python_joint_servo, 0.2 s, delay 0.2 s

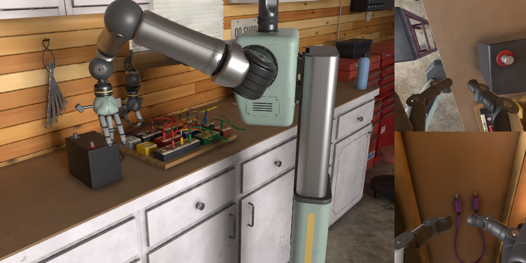R joints 86 21 -108 23 -72 13 121, 720 -390 57, 11 -4 -99, 90 -42 11, 20, tips 0 -20 128, 23 102 129, 0 18 130, -23 98 133. L joints 119 21 -124 94 -69 26 -69, 557 147 202, -3 5 -100, 67 -74 -5, 25, tips 0 22 145, 23 -103 129, 0 -21 147, -23 -102 129. Torso joints 834. Base. Camera -60 1265 658, 25 -91 -33, -97 -26 -2
right.servo_j([1.493, 0.368, -1.883, 0.403, -1.255, 0.230, 2.109])
right.gripper.move(0.020)
right.move_thumb(0.000, -0.020, 0.128)
right.move_index(0.023, 0.102, 0.129)
right.move_middle(0.000, 0.018, 0.130)
right.move_ring(-0.023, 0.098, 0.133)
left.servo_j([2.081, 0.372, -2.156, 1.648, -1.206, 0.449, -1.199])
left.gripper.move(0.025)
left.move_thumb(0.000, 0.022, 0.145)
left.move_index(0.023, -0.103, 0.129)
left.move_middle(0.000, -0.021, 0.147)
left.move_ring(-0.023, -0.102, 0.129)
torso.move(0.834)
base.move(0.000, 0.000, 0.000)

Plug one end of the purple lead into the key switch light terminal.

right.servo_j([1.476, 0.319, -1.986, 0.340, -1.213, 0.323, 2.123])
right.move_index(0.023, 0.103, 0.130)
right.move_ring(-0.023, 0.102, 0.130)
left.servo_j([2.083, 0.372, -2.156, 1.646, -1.207, 0.451, -1.200])
left.gripper.move(0.024)
torso.move(0.833)
